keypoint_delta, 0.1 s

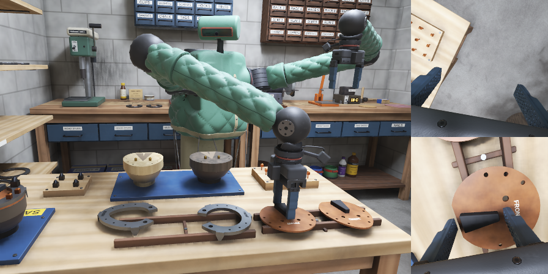R 206 341 677, 0 100 0, 16 0 -99, 70. L 498 57 1062, 0 100 0, 90 0 43, 110. Base. Camera 1198, 1 24 97, 100 -2 0

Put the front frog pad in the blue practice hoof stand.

R500500500503500480496500521 L500500500500500499500500499 B500500500
